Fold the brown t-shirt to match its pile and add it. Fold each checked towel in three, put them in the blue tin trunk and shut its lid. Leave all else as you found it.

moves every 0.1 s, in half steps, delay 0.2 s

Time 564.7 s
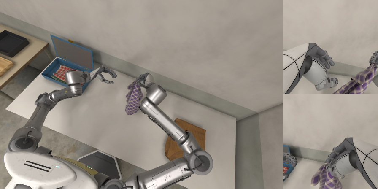C561 R519670365449582527540495592000t518547632i525562635m507561635r489557631e585657258 L479685378587546481475507403035t514475634i525424635m507423635r489423631e368728348

Rt501512495
Rt501512495
Rt501512495 L499498498
Rt501512495
Rt501512495
Rt501512495 L499498494500496500500
Rt501512495 L501496475499486498500
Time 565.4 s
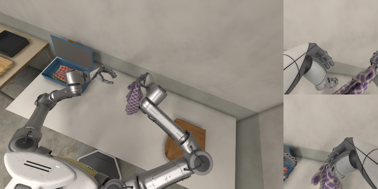C561 R519670365449582527540495592000t518547632i525562635m507561635r489557631e585657258 L479685378587546481475507403035t514475634i525424635m507423635r489423631e368728348

Rt501512495 L502494456497478495500m500501500r500501500e524520494
Rt501512495 L503492449496474493500
Rt501512495 L505492448496474493500t500499500
Rt501512495 L507494453497474495500i500501500
Rt501512495 L509494457497476495500m500501500r500501500
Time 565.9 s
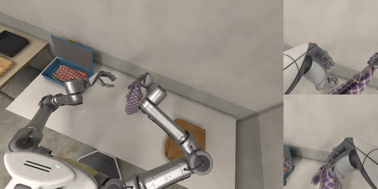C561 R519670365449582527540495592000t518547632i525562635m507561635r489557631e585657258 L479685372590543493490505401035t514475634i525424635m507424635r489423631e372731347

Rt501512495 L510494463497476495500
Rt501512495 L512494467498474492500t500499500i500501500
Rt501512495 L515494472499474494500
Rt501512495 L518494475499476494500
Rt501512495 L521496480499476494500
